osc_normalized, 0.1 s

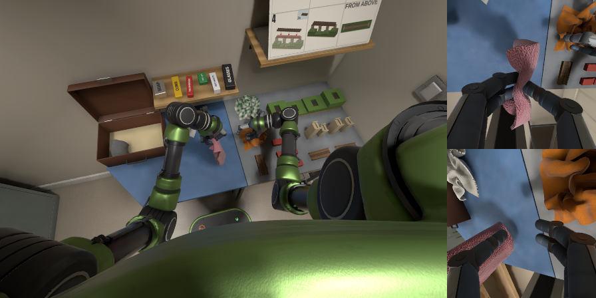R 501 -220 126, 14 52 -85, -22 -81 -53, 39, tips 0 -29 146, 12 28 147, -12 27 147. L 440 -61 262, 4 -10 -99, -7 -99 10, 2, tips 0 9 142, 12 -10 145, -12 -10 145. Base. Camera 92 -16 939, 40 -10 -91, -24 -97 0

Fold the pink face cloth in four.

[-0.004, -0.005, 0.002, 0.001, 0.000, 0.006, 0.37, 0.000, 0.000, 0.000, 0.000, 0.000, 0.000, 0.000, 0.000, 0.000, 0.000, -0.016, -0.023, 0.001, 0.008, -0.004, 1.00, 0.000, 0.000, 0.000, 0.000, 0.000, 0.000, 0.000, 0.000, 0.000, 0.000, 0.000, 0.000]
